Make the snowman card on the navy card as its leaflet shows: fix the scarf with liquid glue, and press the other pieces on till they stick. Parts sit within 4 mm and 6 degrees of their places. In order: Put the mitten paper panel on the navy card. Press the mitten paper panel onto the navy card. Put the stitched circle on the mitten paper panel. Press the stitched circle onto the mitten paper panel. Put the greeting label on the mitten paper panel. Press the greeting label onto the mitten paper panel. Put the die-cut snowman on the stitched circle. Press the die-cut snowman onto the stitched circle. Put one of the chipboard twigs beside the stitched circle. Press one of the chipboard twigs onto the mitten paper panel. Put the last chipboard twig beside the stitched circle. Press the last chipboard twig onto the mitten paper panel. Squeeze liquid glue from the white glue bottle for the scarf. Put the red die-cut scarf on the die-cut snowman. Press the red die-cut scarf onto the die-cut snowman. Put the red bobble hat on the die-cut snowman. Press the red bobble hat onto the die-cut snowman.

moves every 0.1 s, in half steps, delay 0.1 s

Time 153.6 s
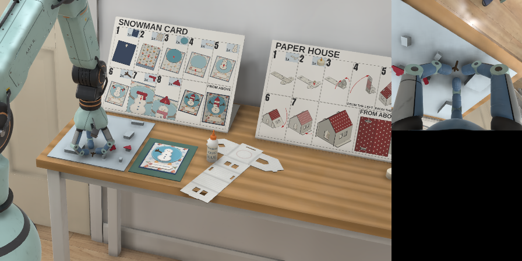C530 R443747644500600500403500526022t500481633i516509632m484509632e431608603

R499474498500508500500t500493500
R500472496500520500500t500498500
R502480490500534500500
R504488483500546500500
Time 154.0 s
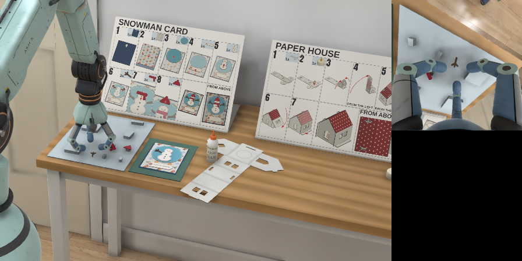C530 R443742643500600500406500533042t500471633i525514632m475515632e430604601

R503502481500546500500
R502516488500536500500
R500524494498524501500
R499528498498514501500
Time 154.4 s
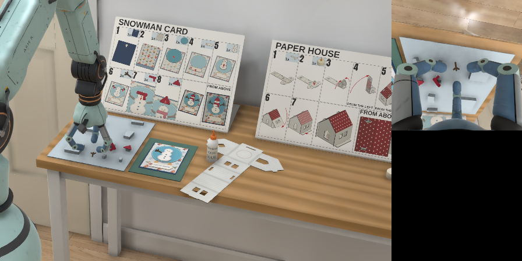C530 R443742640500600500421500561042t500471633i525514632m475515632e431603600

R500524500
R500518500
R500510500
R500506500
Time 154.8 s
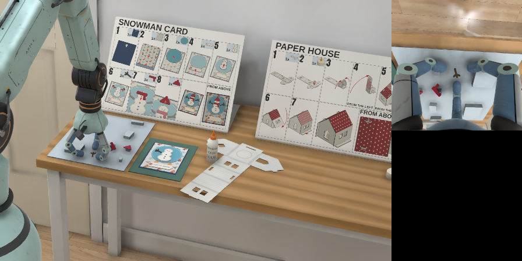C530 R443747640500600500425500566042t500471633i525514632m475515632e432607602

hold
hold
R499502492
R498502484
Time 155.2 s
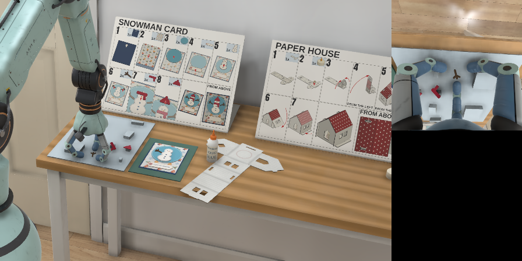C530 R443748640500600500425500566042t500471632i525514632m475515632e432607602

R497502482i500500501
R497502482m499500501
R497502482
R497502482
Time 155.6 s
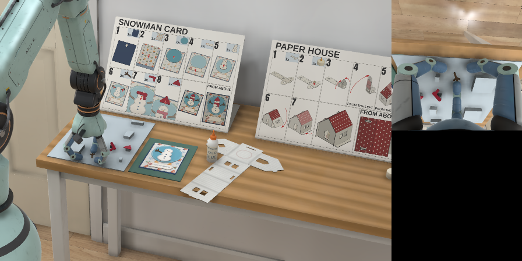C530 R443748636500600500425500566041t500471632i524514632m475515632e432606601

R497502482
R497502482
R499502487i501501501
Rt500499500
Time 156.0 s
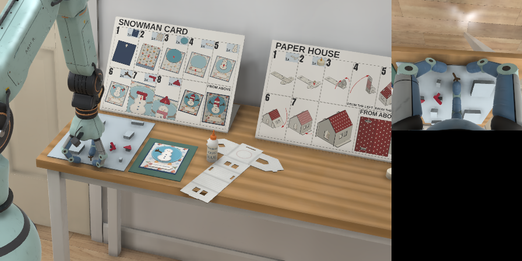C530 R442748633500600500425500566042t500471633i524514632m475515632e432605600

R500496500i502501501m500499501
R500490500i502500501
R501480502i501500500
R501472508t500501500m501500499
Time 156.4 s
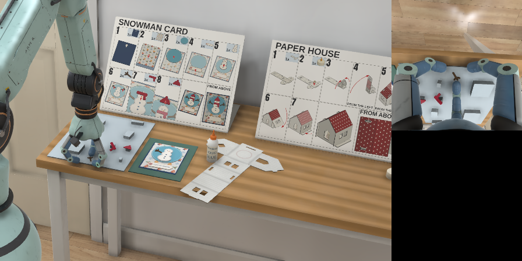C530 R442747632500600500425500566043t500470633i526515633m474514633e432604600

R502476516i499500499
R505482524
R505490522
R503496514
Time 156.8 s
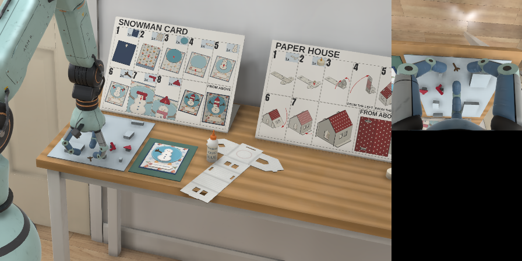C530 R442742635500600500425500566042t500471633i525515633m475514632e431601598

R500498506
hold
hold
hold
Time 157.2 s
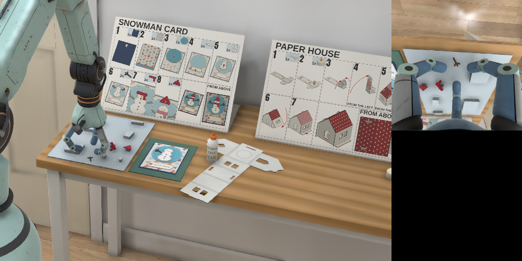C530 R443741637500600500425500566041t500471633i525515632m475514632e430601598

hold
R501496502502486499500t500512500i490494500m510494500
R501492502502472499500
R497494503500466500500t500504500i495497500m504498500
R496498506500466500500t500500499i498498498m503499498
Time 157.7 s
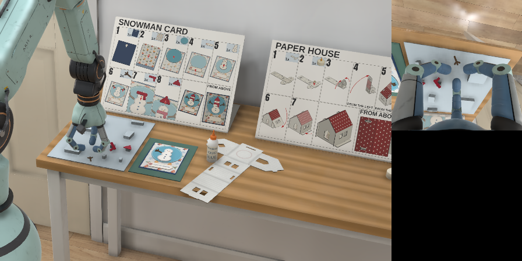C530 R443740637500600500416500555023t500481633i517510633m483510633e430601598

R499504507500476500500t500501500i497498500m502499500
R500508504500488500500
R498506501500494500500t500501500i500500501m500500501
Rt500502499i497499499m503498499
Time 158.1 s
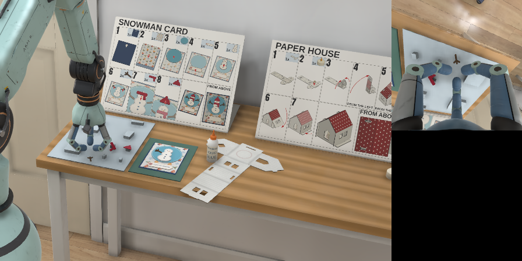C530 R442741639500600500409500541019t500482633i515509633m485509632e430601598

Rt500499500i499500500m500499500
Rt500502499i497498498m503498498
Rt500502499i497498498m503498498
hold
Rt500499501i501501501m499501501
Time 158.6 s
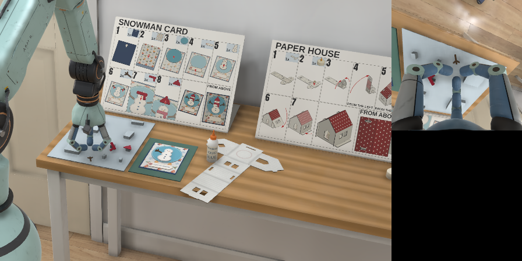C530 R442741639500600500409500541014t500484631i512507631m487507631e430602598

Rt500500501i503501502m498502502
R502502499t500499501i503502502m497502502
R502512495500506500500i502501501
R504522488500512500500
R504528488500516500500
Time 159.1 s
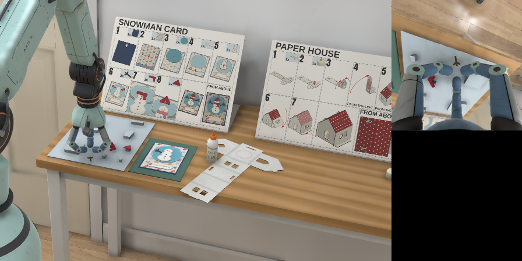C530 R442743638500600500410500543018t500483632i514508632m485508632e430602599

R501528493500516500500
R500522496500510500500
R500512500500506500500
R500506500
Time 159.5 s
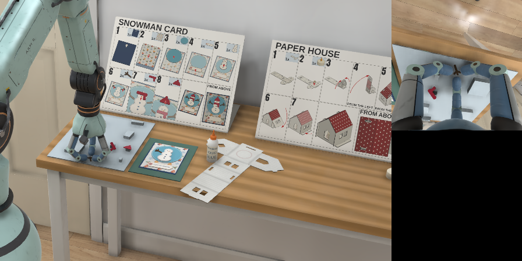C530 R443748636500600500414500552018t500483632i515508632m485508632e432606601

hold
Rt500505501i496498501m504498501
hold
hold
Rt500504500i496498500m504497500
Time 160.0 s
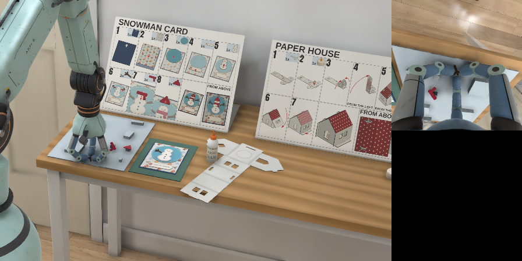C530 R443748636500600500415500553011t500487632i512507632m488507633e432606601

Rt500504500i496498500m504497500
Rt500504500i496498500m504497500
Rt500501499i498499498m502499498
Rt500503497i495497496m505497496
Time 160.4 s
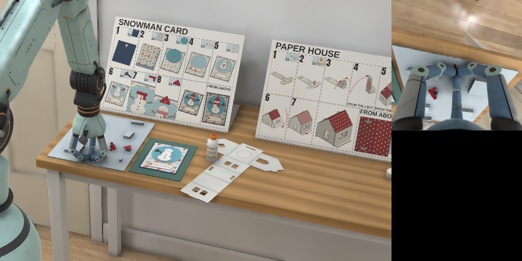C530 R443748636500600500415500553006t500489633i510506633m490506633e432606601

hold
R499504498500510500500
R499504498500520500500
R500504500498522501500
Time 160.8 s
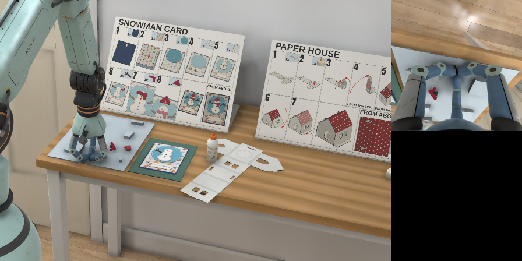C530 R443748636500600501417500555007t500489632i510506633m490506633e432606601

R500502500498520501500
R500500500500514500500
R500498500
hold
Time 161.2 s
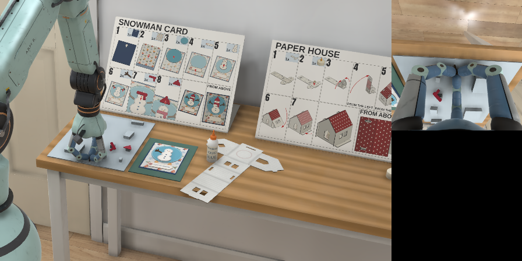C530 R443748636500600500425500566007t500489633i510506633m490506633e432606601

R500498500
hold
hold
R500492500
R504482498
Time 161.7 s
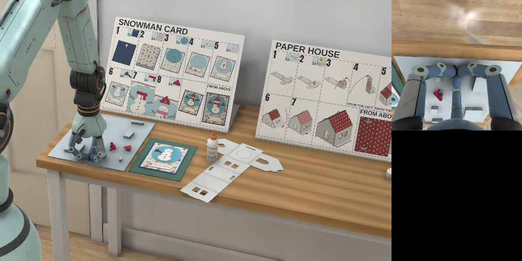C530 R443747636500600500425500567007t500489633i510506633m490506633e432606601

R516470502500510500500t500503498i496498497m504498497
R535464505500522500500
R563476511500536500500t500502498
R587492516500546500500
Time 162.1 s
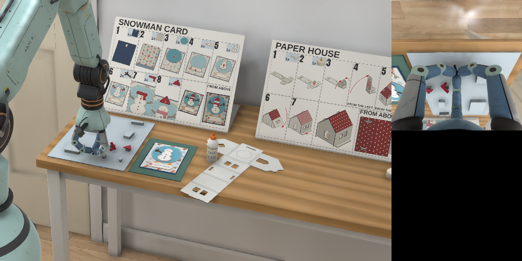C530 R447741637500600500431500573007t500489633i510506633m490506633e433602598

R600502517498550501500
R602504516500550500500
R600504517499550498500
R597504516499550498500i496499498
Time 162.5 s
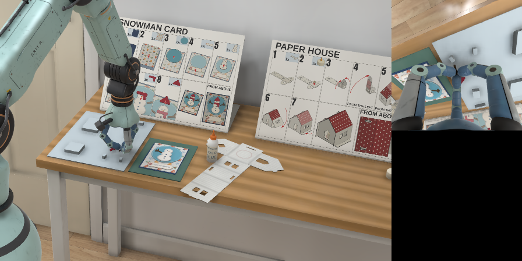C530 R467741640499600500462500593007t500489632i510505632m490506633e442607597

R597504516500550500500
R600502517502550499500
R593502516501550497500
R583504513499550498500
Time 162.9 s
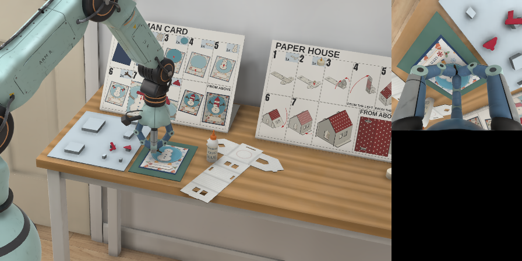C530 R489741643499600500500500600007t500489632i510506633m490506633e452616597

R563510511500540500500
R540516507502530499500
R521514504501520497500
R507510501501510497500
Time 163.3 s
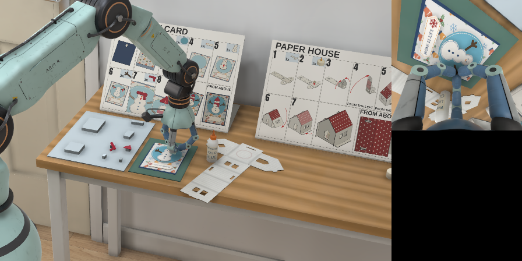C530 R504743646499600500531501595007t500489632i510506633m490506633e459624597

hold
R500502500500500500500
R500500500
hold
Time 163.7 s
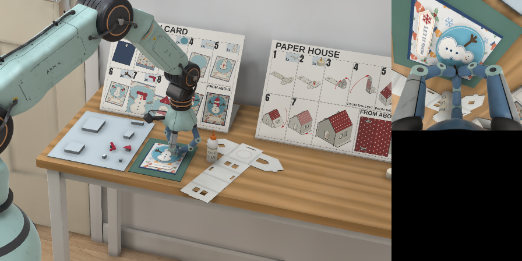C530 R505745646500600500535500594007t500489632i510506633m490506633e459626597

hold
R498506501500516500500
R497512503500530500500
R499512503500526500500
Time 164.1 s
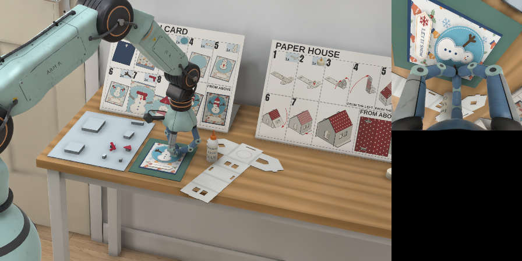C530 R504746646500600500542500591007t500489632i510506633m490506633e459626597

R500508500500516500500t500501499i497499498m503498498
Rt500501500i499500499m501499499
Rt500499500i501501500m499501500
Rt500497500i503502500m497502500
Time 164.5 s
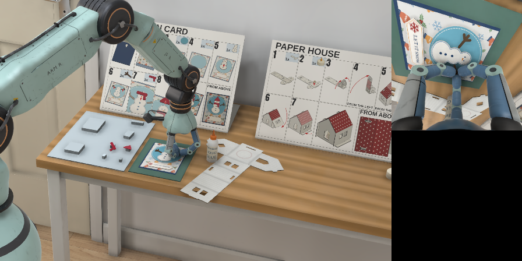C530 R504747646500600500552500586007t500489632i510506632m490506633e460627598

Rt500496500
Ri503501500
hold
hold
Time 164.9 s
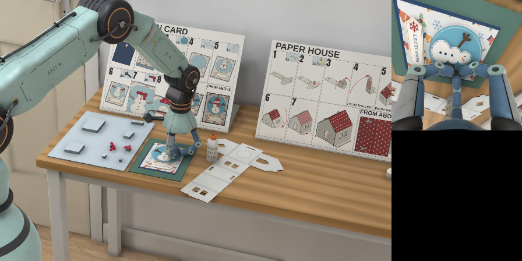C530 R504747646500600500551500586014t500485632i513507632m487507633e460627598

hold
hold
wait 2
R500498500
R500496500
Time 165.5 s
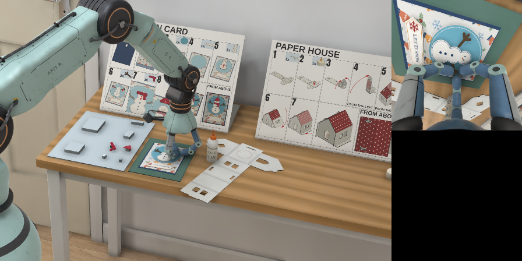C530 R504747646500600500551500586014t500485632i514507632m487507633e460627598

R500494500t500500499
R500494500
R500496500
R500498500
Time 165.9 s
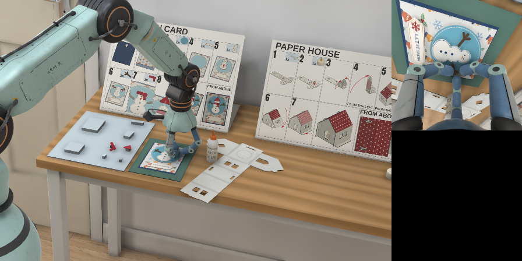C530 R504746646500600500551500586014t500485632i514507632m487507633e459626598

hold
hold
Rt500499501
hold
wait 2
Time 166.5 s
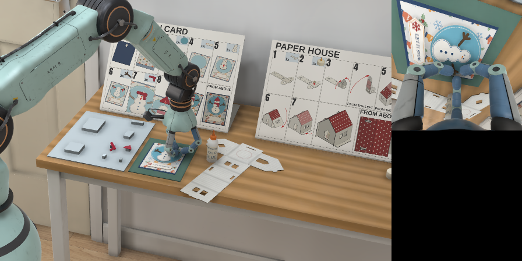C530 R504746646500600500551500586015t500484632i514507632m487507633e459626598

R500498500t500499500i501501500m498501500
R497488499t500486501i511507500m488507500
R493478499t500482502i511507500
R473476492t500483501
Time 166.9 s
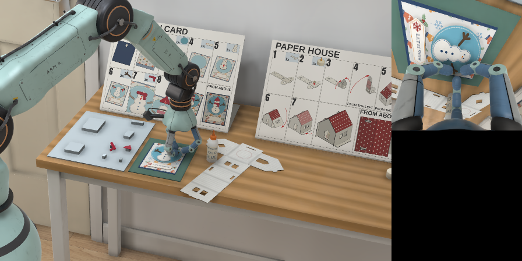C530 R504745646500600500551500586021t500481633i516509632m484509633e459625597

R451478486t500490500
R433486480t500495499
R421496476t500499498
R420500475t500502498
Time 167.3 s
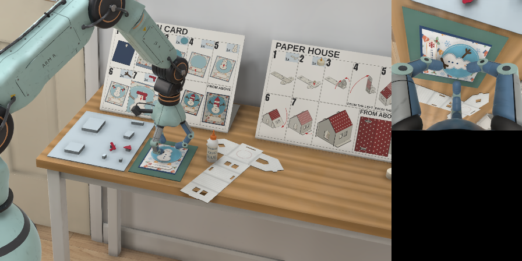C530 R494740643500600500551500586046t500463633i525514632m475514633e454616596

R419500477t500503499
R421506476t500504500
R426516479t500504500
R451528486t500504500
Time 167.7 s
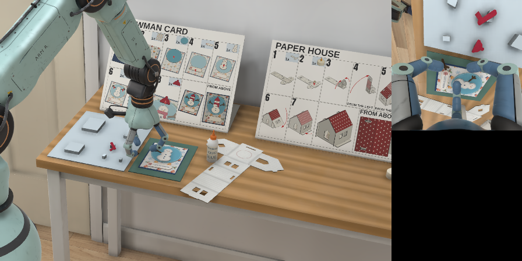C530 R477741638501600500551500586045t500466632i525514632m475514633e446608595

R477534492t500504500
R492526497
R497516499t500502500
R494506502
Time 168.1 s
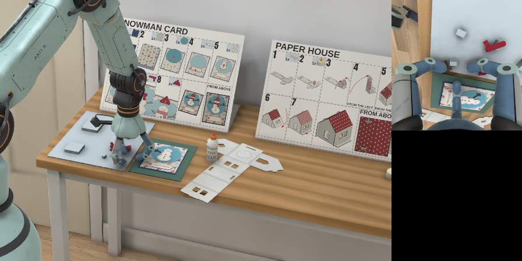C530 R469747636500600500551500586042t500471632i525514632m475514633e445610598

R490502502t500501501
R487500501
R487500501t500500501
R486500502
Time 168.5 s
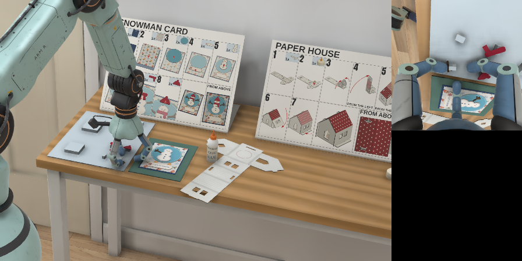C530 R468748636500600500551500586041t500472633i525514632m475514633e444610598

R487500501t500499500
R492500501
Rt500499500
R500496500
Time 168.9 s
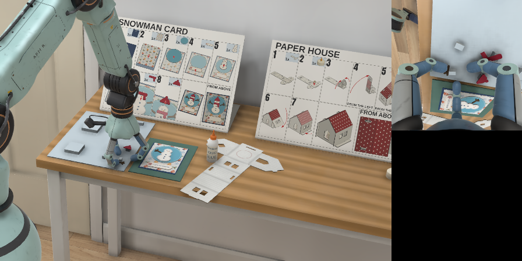C530 R465748637500600500551500586042t500472633i525514632m474515633e443610599

R500490500
R501480497
R501472491
R501474482
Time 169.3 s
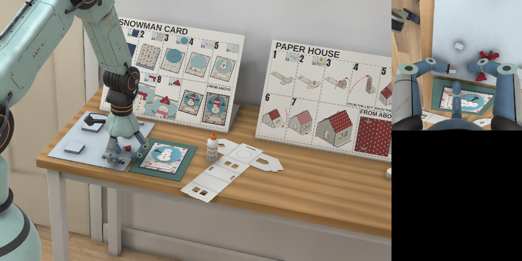C530 R465745636500600500551500586042t500471633i525514632m475515633e442608598

R503480477
R503486481
R502492488
R501498493
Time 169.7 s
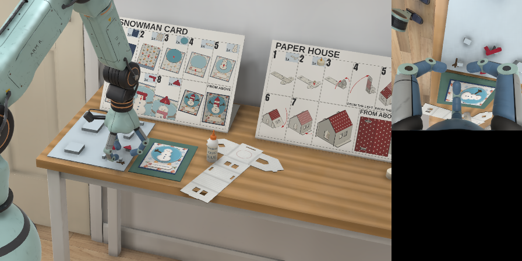C530 R466740632500600500551500586042t500471633i525514632m475515633e442603594

hold
hold
hold
hold
R493494503
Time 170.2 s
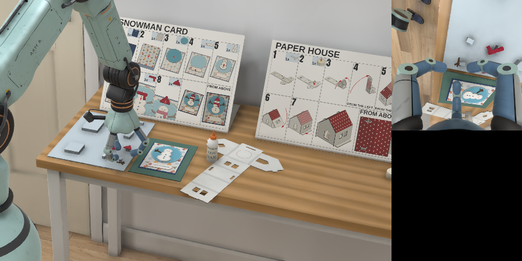C530 R466740632500600500551500586042t500471633i525514632m475515633e442603593

R483490507500504500500
R479496507500518500500
R479506507500536500500
R483514507500558500500
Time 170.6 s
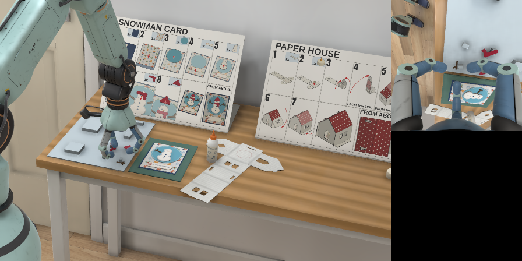C530 R462739633500600500559500580042t500471633i525514632m475515633e440602594

R489520505500574500500
R493524503501566502500
R496526502501552502500
R500520500500532500500
